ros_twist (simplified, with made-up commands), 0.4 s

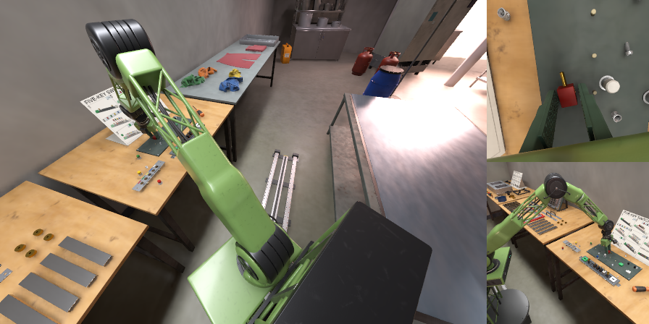R 986 2 11, 14 -15 -98, -77 -64 -1, 32. Base. Camera -2 141 676, 50 -46 -74, -68 -74 0

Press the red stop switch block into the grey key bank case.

twist: {linear: {x: -0.001, y: -0.001, z: 0.002}, angular: {x: 0.51, y: 0.44, z: 0.00}}
gripper: {position: 0.032}
cmd_vel: {linear: {x: 0.000, y: 0.000}, angular: {z: 0.000}}
